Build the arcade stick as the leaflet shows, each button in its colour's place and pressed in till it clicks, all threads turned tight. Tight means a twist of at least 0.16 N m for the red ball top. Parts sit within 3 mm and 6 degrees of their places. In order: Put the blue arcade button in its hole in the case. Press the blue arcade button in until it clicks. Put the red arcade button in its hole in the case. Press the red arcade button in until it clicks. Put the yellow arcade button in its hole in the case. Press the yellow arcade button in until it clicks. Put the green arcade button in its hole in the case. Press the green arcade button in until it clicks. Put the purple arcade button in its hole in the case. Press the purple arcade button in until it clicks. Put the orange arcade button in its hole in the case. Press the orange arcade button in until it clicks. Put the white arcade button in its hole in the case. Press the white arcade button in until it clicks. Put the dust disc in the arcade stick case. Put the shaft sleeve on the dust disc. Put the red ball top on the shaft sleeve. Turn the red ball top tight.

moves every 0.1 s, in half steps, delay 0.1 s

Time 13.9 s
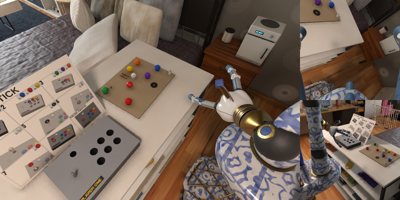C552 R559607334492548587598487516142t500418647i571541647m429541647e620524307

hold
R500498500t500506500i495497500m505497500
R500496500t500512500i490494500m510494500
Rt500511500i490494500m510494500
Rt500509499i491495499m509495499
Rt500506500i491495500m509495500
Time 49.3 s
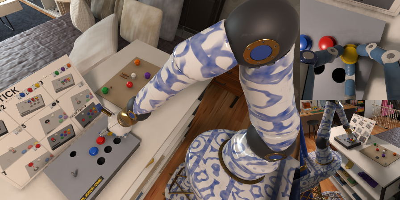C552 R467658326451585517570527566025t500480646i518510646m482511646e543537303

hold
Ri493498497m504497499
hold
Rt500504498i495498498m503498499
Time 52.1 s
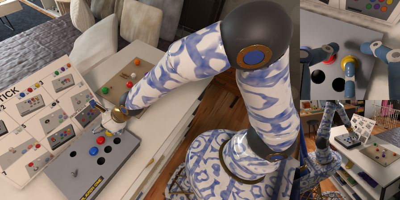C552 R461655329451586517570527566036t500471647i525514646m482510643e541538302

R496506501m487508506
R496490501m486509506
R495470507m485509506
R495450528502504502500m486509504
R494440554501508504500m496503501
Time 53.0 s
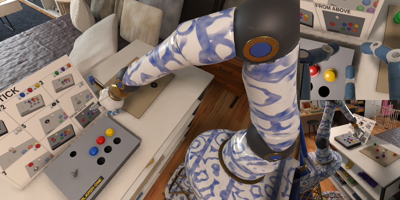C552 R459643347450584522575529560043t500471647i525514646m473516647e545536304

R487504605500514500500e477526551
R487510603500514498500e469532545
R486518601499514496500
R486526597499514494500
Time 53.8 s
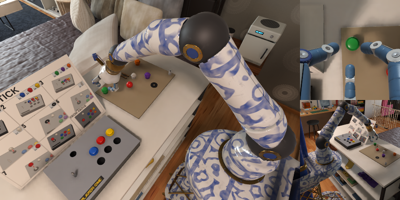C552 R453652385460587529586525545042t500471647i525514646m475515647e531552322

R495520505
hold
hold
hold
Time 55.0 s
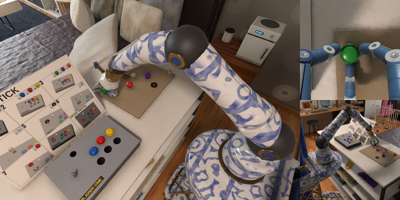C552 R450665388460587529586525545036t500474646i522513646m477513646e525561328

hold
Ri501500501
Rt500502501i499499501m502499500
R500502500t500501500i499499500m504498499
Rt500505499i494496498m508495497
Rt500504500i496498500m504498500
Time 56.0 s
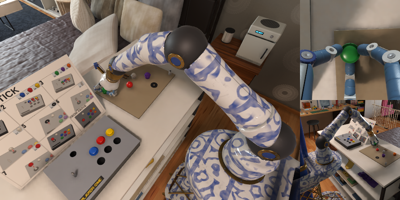C552 R450666388459587529586525545028t500477647i519511646m482510646e525562328

Rt500508497i491494496m510495496
Ri491495496
Rt500504498i495498498m505497498
hold
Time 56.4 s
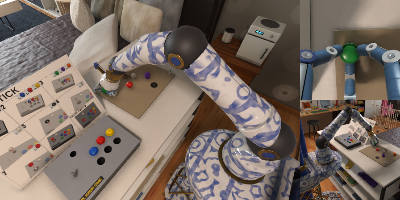C552 R450666388459587529586525545024t500479646i518510646m484509646e525562328

hold
R500478500t500503499m504498498
R501454496i496498498
R505430483500498500500m503498498
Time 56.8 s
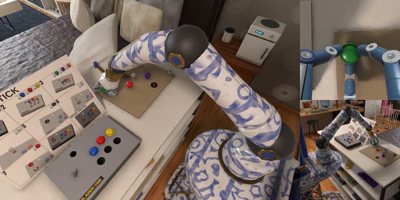C552 R450663388459587529586525545025t500478646i518510646m483509646e525561328

R511420463502496502500t500503499i497499499
R518434434502490502500
R525458409501486504500i496498499m504498499
R529472397501486504500i496497498m505498498
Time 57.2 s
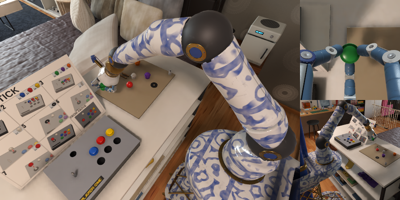C552 R452650381457586529584526548026t500478646i518511646m483509645e531550320

R529478394501486504500t500504499i495497498
R525480393502484502500
R524484391500484502500
R522488390500484502500
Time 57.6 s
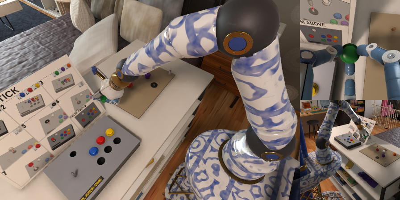C552 R458644356450583525576528558025t500478646i518510646m483510645e542539311

R520492392500484500500
R516494391498484498500
R510498388498484498500
R506502389499486496500
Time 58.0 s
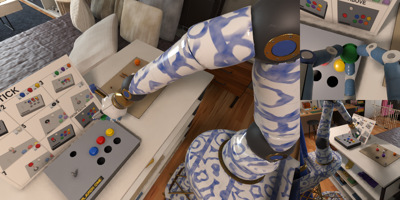C552 R462642333447583519569529567025t500478646i518510646m483510645e549534301

R504506389499486496500t500502499i497499499m503498499
R503506391499484496500m502498499
R505510395497484495500
R505528416497488495500t500502499i498499499
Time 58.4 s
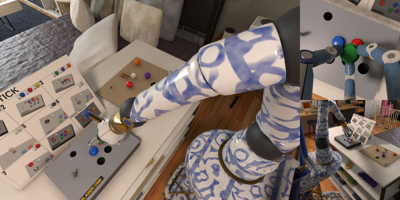C552 R463644309448584512562527574026t500478646i518511646m483509646e551533290

R503546438498492498500m503499499
R500548467
R500538488500498500500
R500522498
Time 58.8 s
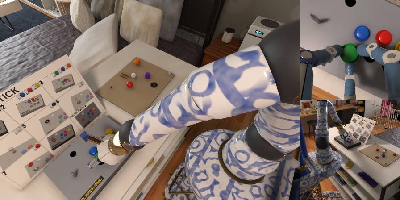C552 R463653298449585509559527576026t500478646i519511646m483510646e547535285

R502508500
hold
hold
R498506500
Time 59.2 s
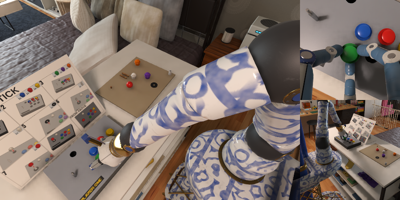C552 R463655298449585509558527577026t500478646i519511646m483510646e545537285

R496512499
R496512499
R498510500
R500510500
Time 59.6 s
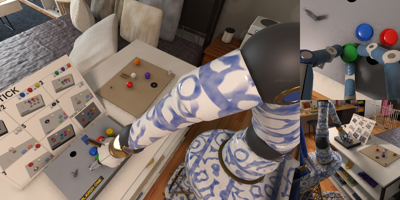C552 R463657298449585509558527577026t500478646i519511646m483510646e543537286

R500510500
hold
hold
hold
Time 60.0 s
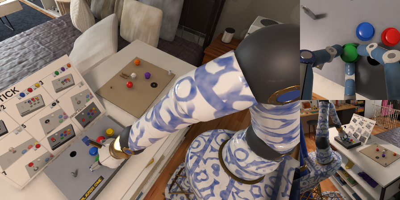C552 R463658297449585509558527577026t500478646i519511646m484509645e542538286

Rt500501500m501499500
R500498500t500501500i499500500m499500500
Rt500499500i501501500m499501500
R500498500t500498500i502501500m498501500
Rt500497500i503501500m498501500
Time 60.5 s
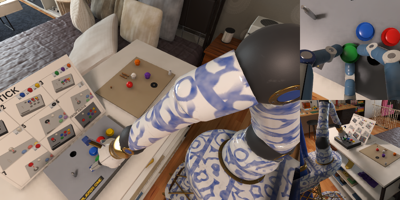C552 R463658297449585509558527577027t500477646i519511646m483510645e542538286

Rt500497500i503502500m497502500
R500498500t500497500i503502500m496502500
R502496500m496502500
R502488500m496502501
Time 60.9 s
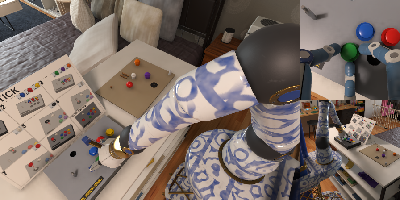C552 R463658297449585509558527577033t500474646i523513646m481511645e542538286

R502478502
R491464503t500499500i501501500m498502501
R477458504m498501501
R466478506t500499500
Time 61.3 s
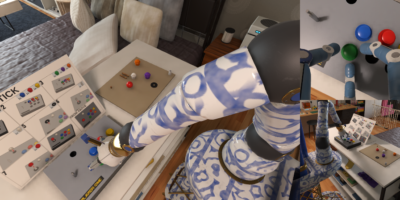C552 R463653298449585509558527577038t500473646i524513646m477513646e545536285

R466504506t500499500m498501500
R479520504i501500501m499501500
R494524501
R502524500
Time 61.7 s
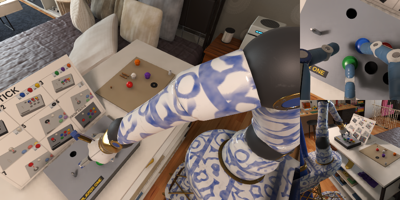C552 R457652299449586509558527577040t500471646i524514646m476514646e543538284

R502522500
R500518500m496502502
Rm493504504
Rm491506505
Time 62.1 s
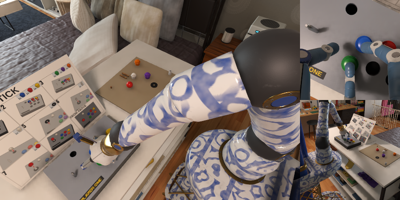C552 R457655299449586509559527577036t500471646i525514647m482511643e541539285

Rm489507506
R496506501m487508506
R495488503m486508506
R499466508m485509506
R514448533500504502500m487508504
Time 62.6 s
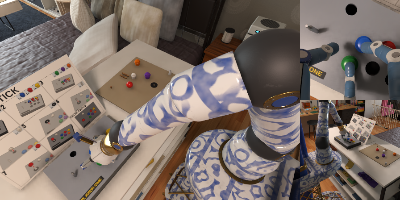C552 R457654299449586509559527577039t500471646i525514647m478512646e541539285

R529440562502506502500m497502501
R537460586502508502500m505497498
R543480597502510502500m507496497
R546492604502512502500m506497498
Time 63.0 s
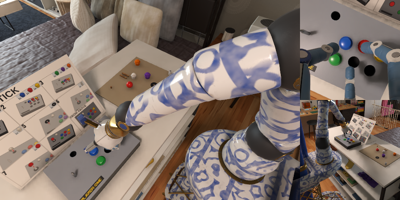C552 R461645308448585511560527575047t500471646i525514647m468519649e550533290

R548494606502512502500m503498499
R546496604502510502500
R546496604504510503500
R548496606502512502500
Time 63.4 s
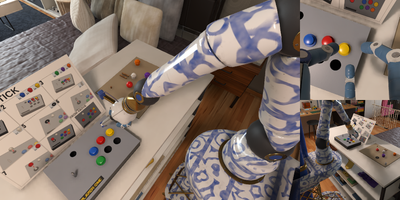C552 R471643332448584516566528570042t500471646i525514647m474515647e557531303

R546498604502512500500
R548500606500510500500
R548504606500510500500e533506567
R547506608498512498500e529510564
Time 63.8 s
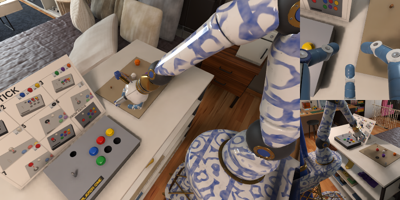C552 R481642354448583521571527565042t500471646i525514647m474515647e563530316

R548506606498512498500e524514557
R548508606498510498500
R548510606498510498500
R546512606499510496500
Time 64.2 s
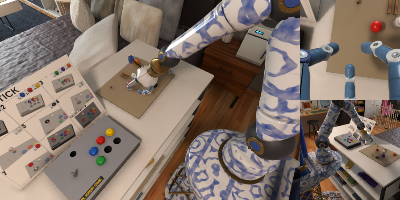C552 R491643376451584524576527559042t500471646i525514647m474515647e569533328

R546512604499510496500
R546512604499510496500
R545514602499510496500
R536522592499510496500
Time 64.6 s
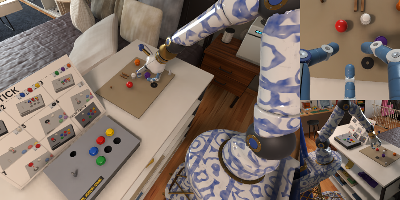C552 R501646399455586526581526553042t500471646i525514647m474515647e571538339

R527530576498508498500
R511536549
R502536523
R497522508
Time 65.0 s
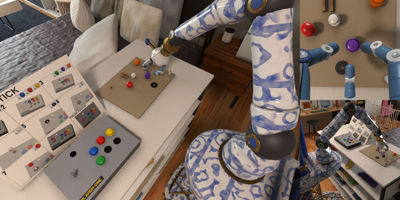C552 R507651414459587526584525549042t500471646i525514647m474515647e571545349

R498508502
hold
hold
hold
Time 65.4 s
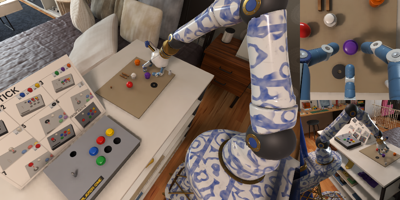C552 R507655416458587527584525549042t500471646i525514647m474515647e570547351

hold
R498512502
R495526505
R493536507
R491536506t500502500i498499500m503499500
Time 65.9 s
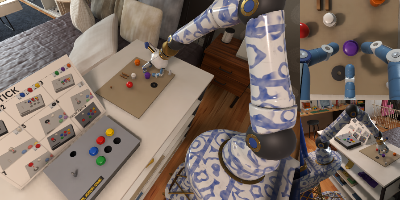C552 R506658416459587527584525549042t500471646i525514647m474515647e569548352

R493534505t500503499i495498498m505498498
R495528505t500501500i498499500m502499500
R497514504t500502500i497498499m503498499
Rt500505499i494496498m506496498
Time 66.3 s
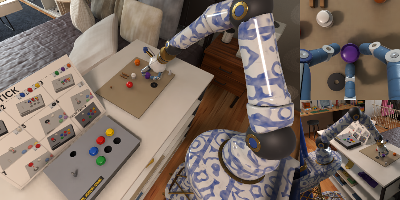C552 R505665418459587527584525549036t500473646i522513646m478513646e568553356

Rt500500501i501501500m499500500
R500500500
hold
Rt500499500
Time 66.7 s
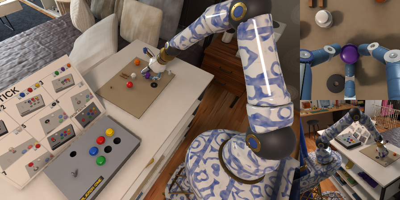C552 R504666418458587527584525549034t500474647i521512646m479512646e568553357

Rt500503500i498499501m502499501
R500502500t500504498i497498499m503498499
R498502500t500501500i500500501m500500501
Rt500505500i496498500m504498500
Rt500503501
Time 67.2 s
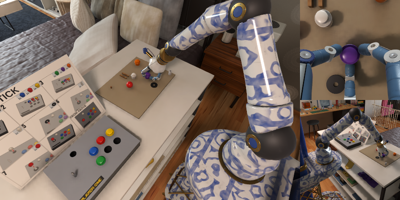C552 R504666418458587527584525549031t500477646i521512646m479512646e567554357

Rt500505500i495497500m505497500
Rt500501500i499499500m501499500
Rt500504498i495497497m505497497
Rt500506497i493496496m508496496
Ri492496496
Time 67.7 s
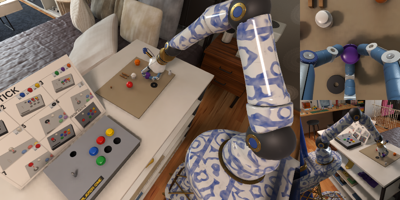C552 R504666418458587527584525549027t500479647i519511647m481511647e567554357

Rt500508497i491495496m509495496
Rt500508497i490494496m510494496
Rt500509497i489494495m511493495
R500494500t500508497i490494496
R500474500t500507497i491495496m509494496
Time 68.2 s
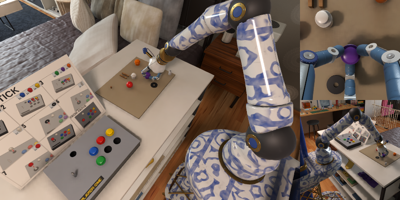C552 R504666418458587527584525549025t500481646i518510646m482510646e567554357

R499450496m509495496
R493428481t500506498i492496497
R487424459502496500500m508495497
R476442429502494502500
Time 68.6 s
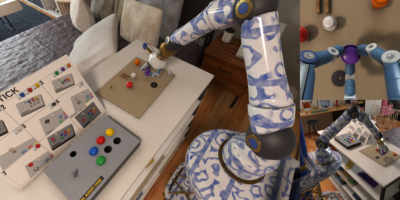C552 R504657416458587527584525549025t500481646i518511646m482511646e568548351

R470464407502492502500
R466478398502490502500
R464482396503490505500
R464482396503490505500i493496497
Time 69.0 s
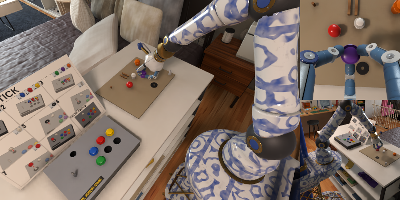C552 R498647398455585527581525554025t500480647i518511646m482511647e568539339

R466484396501490504500
R464484394500490502500
R466486394500490502500
R464488396500488502500
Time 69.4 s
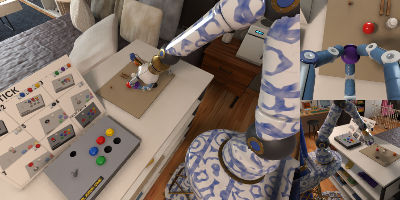C552 R491644379451584526576527559025t500480647i518511646m482510647e567533328

R466494398500488500500
R466496398498490498500
R464498394496490497500
R464502394497488495500
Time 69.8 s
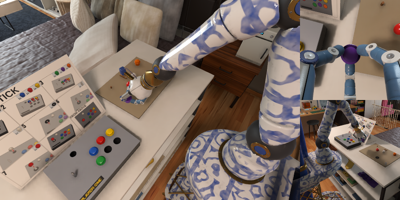C552 R483642354449583522571527565025t500480647i518511646m482510647e564530316

R466504396497488495500
R464504396497488495500
R464506394497488495500
R464506394497488495500
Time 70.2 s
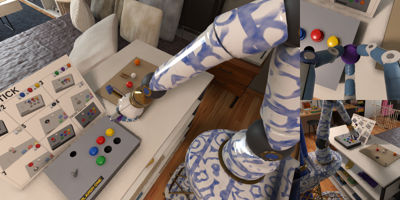C552 R475643332450585515566526570025t500480647i518511646m482510647e559530304

R465512400496488497500
R472530420496492497500
R481544448498494498500
R491546472
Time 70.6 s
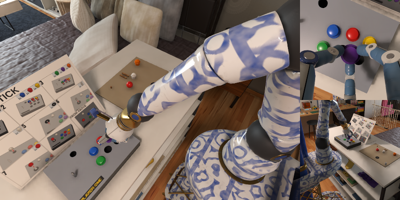C552 R468647312451587510562526574025t500480647i518511646m482510647e552532294

R498538489
R502520498
hold
hold
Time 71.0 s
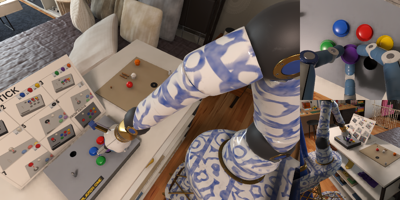C552 R467654308452587509561526575025t500480647i518511646m482510647e546535294

hold
R498506502498500500500
R498512502498500502500
R500512502
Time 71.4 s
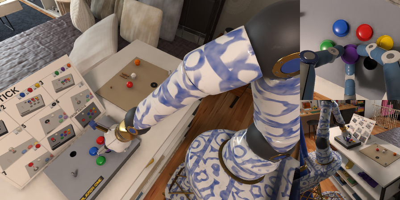C552 R467655308452587509561526575025t500480647i518511646m482510647e546535295

R500510500
R500510498
R500510500
hold
